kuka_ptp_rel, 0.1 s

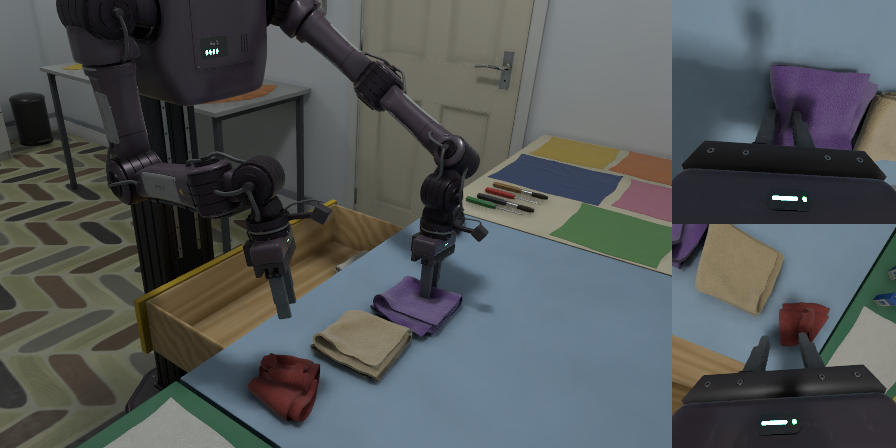R joints -1 -4 8 108 -33 -93 -9, 481 -220 912, 25 0 -97, 54 -83 14, 42. L joints 51 17 -60 47 -66 -28 102, 568 120 801, 5 -16 -99, 4 -99 16, 23. Torso joints 830. Base. Camera 984 -766 1425, -53 72 -45, 80 60 2

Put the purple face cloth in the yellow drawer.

L: PTP_REL {A1 0.12, A2 -0.28, A3 0.39, A4 -0.98, A5 -0.12, A6 1.08, A7 -0.76}
L: GRIP(15.8)
